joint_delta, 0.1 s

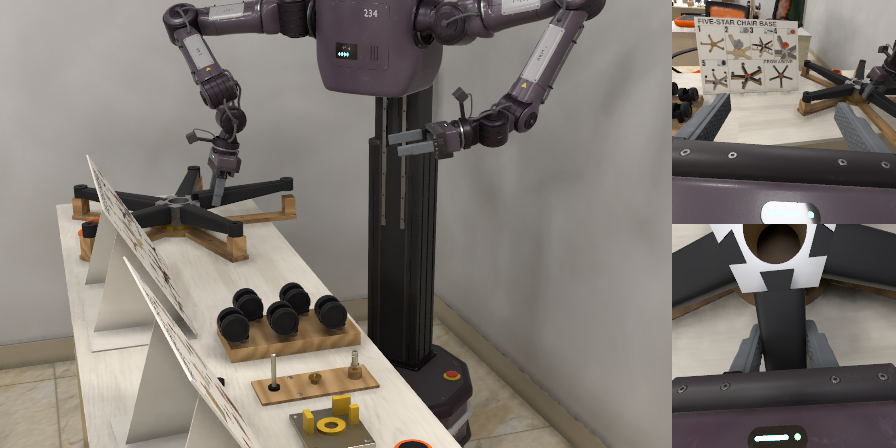R joints 81 67 -117 123 -61 -35 2, 348 -297 69, 18 -16 -97, -65 -76 0, 41. L joints 6 108 -68 129 41 31 -116, 379 242 280, 61 -78 -15, -79 -61 -2, 110. Torso joints 757. Base. Camera 2106 1144 735, -81 -50 -31, -52 85 0

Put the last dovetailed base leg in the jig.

R519493473497514505500488 L501503500502501500502500 T498 B500500500
